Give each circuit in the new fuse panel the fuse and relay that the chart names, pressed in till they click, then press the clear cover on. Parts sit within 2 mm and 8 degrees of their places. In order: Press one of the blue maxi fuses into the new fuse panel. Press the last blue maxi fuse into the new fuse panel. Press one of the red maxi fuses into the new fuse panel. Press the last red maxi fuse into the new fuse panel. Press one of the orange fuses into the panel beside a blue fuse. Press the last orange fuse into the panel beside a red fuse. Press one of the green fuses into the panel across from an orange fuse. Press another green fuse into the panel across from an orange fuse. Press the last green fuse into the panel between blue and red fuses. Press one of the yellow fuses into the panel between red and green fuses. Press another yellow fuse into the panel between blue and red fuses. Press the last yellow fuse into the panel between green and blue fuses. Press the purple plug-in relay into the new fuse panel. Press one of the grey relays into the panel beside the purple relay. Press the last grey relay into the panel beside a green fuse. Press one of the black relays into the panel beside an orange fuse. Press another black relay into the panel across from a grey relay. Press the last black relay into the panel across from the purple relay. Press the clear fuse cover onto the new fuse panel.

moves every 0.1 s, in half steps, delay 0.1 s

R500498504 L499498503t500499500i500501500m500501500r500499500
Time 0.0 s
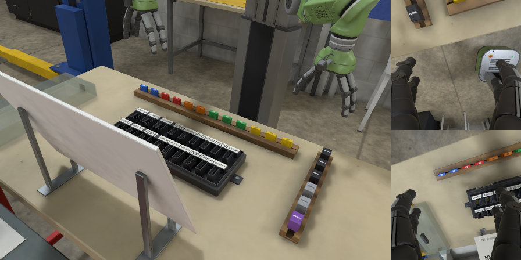C536 R461573465500600500567500425126t518426647i518574647m482574647r482426647e489531535 L590596428500600500434500575126t518574647i518426647m482426647r482574647e585548504

R491502513500496500500t500506500i500494500m500494500r500506500 L497498504500508500500t500494500i500506500m500506500r500494500
R476506524500492500500t500512500i500489500m500489500r500511500 L495500504500518500500t500489500i500512500m500512500r500488500
R450518550500482500500t500511500i500489500m500489500r500511500 L486500504500538500500t500489500i500511500m500511500r500489500
R422528574500470500500t500509499i500490499m500490499r500510499 L478500506500560500500t500491500i500511500m500511500r500489500
R406536597500462500500t500506500i500489500m500489500r500511500 L471500505500574500500t500494500i500511500m500511500r500489500
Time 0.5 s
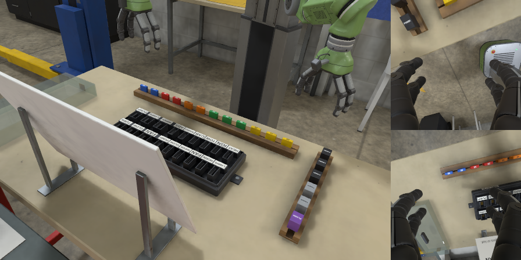C536 R452577474500600500575500434105t518439647i518560647m482560647r482440647e484537540 L587597428500600500455500589105t518561647i518440647m482440647r482560647e585549504

R402534607500458500500t500505500i500489500m500489500r500511500 L468500506500582500500t500495500i500511500m500511500r500489500
R409534613500458500500t500505500i500488500m500488500r500512500 L469500505498584501500t500495500i500511500m500511500r500489500
R414534615500458500500t500507500i500489500m500489500r500511500 L472500506498584501500t500493500i500511500m500511500r500489500
R422532618502458499500t500508500i500489500m500489500r500511500 L472502506501584502500t500492500i500511500m500511500r500489500e491522495
R430528619503458501500t500508500i500488500m500488500r500512500 L470502507500584500500t500491500i500511500m500511500r500489500
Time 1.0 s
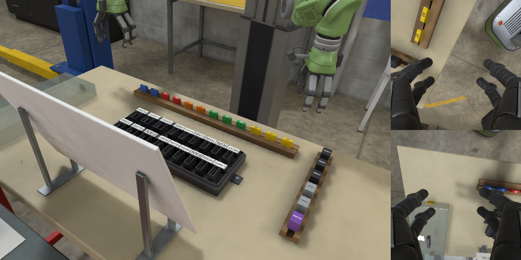C536 R430585499500600499593499463080t518448647i518545647m482545647r482455647e476548554 L580597429500600499520501598081t518552647i518455647m482455647r482545647e583552505

R437528620503458501500t500509500i500488500m500488500r500512500 L470502507500584500500t500491500i500512500m500512500r500488500
R443528624501458502500t500509500i500488500m500488500r500512500 L471502509500584500500t500491500i500512500m500512500r500488500
R450524625500458500500t500509500i500489500m500489500r500511500 L472500506500584500500t500492500i500512500m500512500r500488500
R456522624502458499500t500511500i500495500m500495500r500506500 L470500507500586500500t500489500i500506500m500506500r500494500
R464520622502456499500t500512500i500495500m500495500r500504500 L471500509500586500500t500488500i500504500m500504500r500496500
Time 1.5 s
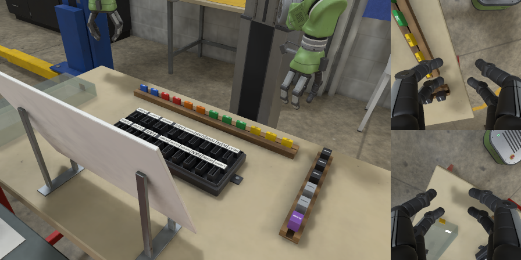C536 R414593533500600499600500503047t518464647i518527647m482527647r482473647e472557576 L571598430500600500586500551047t518536647i518473647m482473647r482527647e580557504

R471518624503456501500t500505500i500498500m500498500 L471500509500584500500
R480516624501458502500t500511497i500480494m500480494r500520494 L471502509501584502500t500489497i500519494m500519494r500481494
R486514621500458500500t500503500i500499500m500499500r500501500 L473500508500584500500t500497500i500501500m500501500r500499500
R492512621502458499500t500508499i500492498m500492498r500508498 L474500510500584500500t500499501
R498512618502458499500t500500501i500509502m500509502r500491502 L472500511500584500500t500501501
